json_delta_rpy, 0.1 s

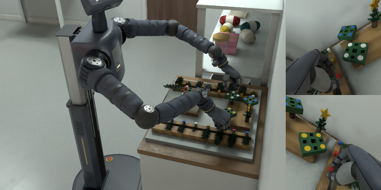R 635 -135 58, 3 13 -99, 99 -15 0, 3, tips 15 32 125, 16 57 126, 7 43 74, -10 40 66, -21 39 60. L 683 172 78, -2 -14 -99, -99 15 0, 15, tips 15 -26 124, 15 -68 125, 6 -44 75, -10 -40 66, -22 -39 59. Base. Camera 559 -1404 1100, -19 81 -56, 98 19 -5

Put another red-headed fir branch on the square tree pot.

{"right": {"grip": 0.00, "thumb": {"thumb_x": 0.5, "thumb_y": 3.4, "thumb_z": -1.5}, "index": {"index_x": 0.5, "index_y": -3.2, "index_z": -1.6}, "middle": {"middle_x": 0.0, "middle_y": 0.0, "middle_z": -1.6}, "ring": {"ring_x": 0.0, "ring_y": 0.0, "ring_z": -1.6}, "little": {"little_x": 0.7, "little_y": -0.1, "little_z": -1.6}}}
